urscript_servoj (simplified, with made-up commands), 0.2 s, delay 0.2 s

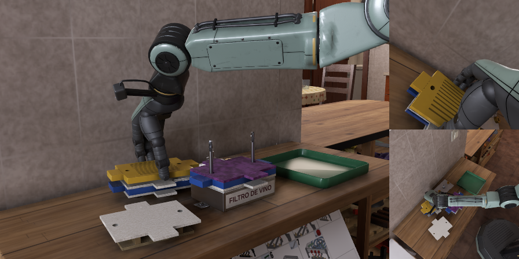R joints -57 37 51 -32 -67 53, 536 540 64, 3 -7 -100, 98 17 2, 94, tips 19 0 149, 27 113 150, 6 114 150, -16 109 146. Torso joints 749. Camera -241 657 286, 95 -25 -19, -26 -96 -3
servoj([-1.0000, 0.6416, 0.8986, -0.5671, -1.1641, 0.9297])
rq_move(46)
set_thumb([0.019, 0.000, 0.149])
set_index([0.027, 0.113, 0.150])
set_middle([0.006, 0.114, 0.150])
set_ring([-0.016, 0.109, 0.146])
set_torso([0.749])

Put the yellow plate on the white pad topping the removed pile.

servoj([-1.0008, 0.6454, 0.8754, -0.5745, -1.1498, 0.9404])
rq_move(79)
set_thumb([0.020, 0.024, 0.149])
set_index([0.027, 0.098, 0.151])
set_middle([0.006, 0.108, 0.150])
set_ring([-0.016, 0.108, 0.146])
